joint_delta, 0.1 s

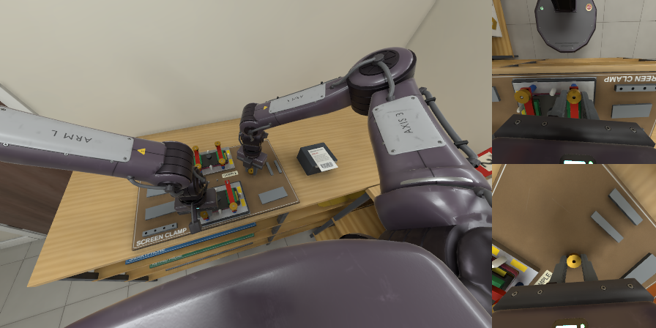R joints 102 26 -128 91 -57 10 20, 502 -152 28, -1 0 -100, -71 -71 1, 26. L joints 117 15 -128 123 -51 7 5, 346 61 84, 0 0 -100, 10 99 0, 27. Torso joints 770. Base. Camera 127 -21 621, 57 -16 -81, -27 -96 0

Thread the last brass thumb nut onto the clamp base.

R500500500500500500500474 L530474469502543513225473 B500500500
